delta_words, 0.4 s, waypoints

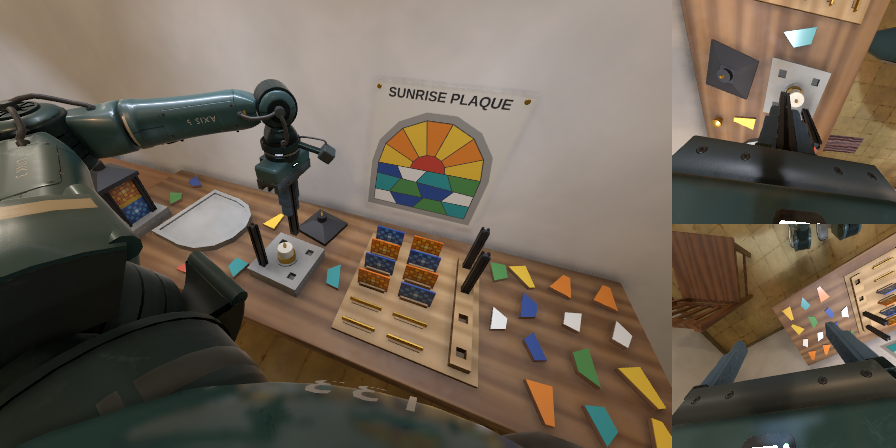R 452 127 -8, 0 100 0, -78 0 63, 110. L -97 344 430, 0 100 0, -44 0 -90, 16. Base. Head 39 42. Camera 519, 0 67 74, 100 0 0

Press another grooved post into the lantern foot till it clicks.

L left 42 down 41 away 33 cw 1 close 16 B500500500
